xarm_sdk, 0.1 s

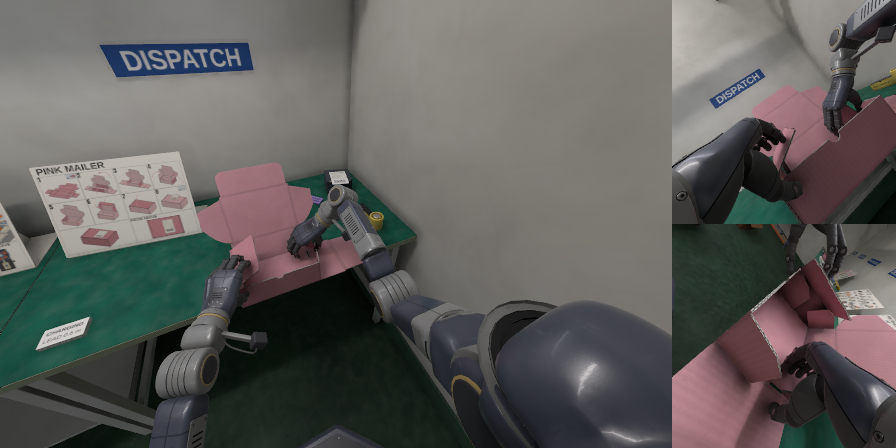R 623 -156 818, 22 2 -98, -2 100 1, 52, tips 14 16 124, 20 81 125, 4 83 125, -12 84 122, -28 86 109. L 521 40 897, 65 -26 -71, -67 26 -70, 68, tips 15 -10 126, 20 -89 126, 4 -95 125, -13 -91 122, -28 -93 108. Base. Camera 107 -33 1388, 69 -31 -65, -41 -91 0
right.set_servo_cartesian([622.9, -156.1, 818.0, 179.1, 12.6, -179.3])
right.set_gripper_position(457)
right.move_thumb(14.1, 15.6, 124.1)
right.move_index(20.1, 81.2, 125.0)
right.move_middle(3.9, 83.3, 125.0)
right.move_ring(-12.3, 84.2, 121.8)
right.move_little(-27.8, 86.4, 108.8)
left.set_servo_cartesian([520.5, 40.1, 896.6, -135.4, -0.2, -111.2])
left.set_gripper_position(598)
left.move_thumb(15.2, -9.6, 125.6)
left.move_index(20.2, -89.2, 126.0)
left.move_middle(4.3, -95.1, 125.3)
left.move_ring(-12.5, -90.8, 121.8)
left.move_little(-27.9, -92.8, 107.9)
base.move(0.0, 0.0, 0.0)

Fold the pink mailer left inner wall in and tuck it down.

right.set_servo_cartesian([624.1, -161.8, 819.3, 180.0, 11.7, -179.7])
right.set_gripper_position(439)
right.move_thumb(15.1, 15.2, 124.1)
right.move_index(21.1, 78.0, 125.0)
right.move_middle(3.9, 79.3, 124.9)
right.move_ring(-12.3, 80.1, 121.8)
right.move_little(-27.8, 81.3, 108.8)
left.set_servo_cartesian([522.4, 39.0, 895.2, -135.6, -0.1, -111.3])
left.set_gripper_position(694)
left.move_thumb(15.3, 0.6, 124.8)
left.move_index(21.2, -94.7, 125.0)
left.move_middle(4.3, -93.5, 125.4)
left.move_ring(-12.5, -94.5, 121.8)
left.move_little(-27.9, -94.8, 107.3)
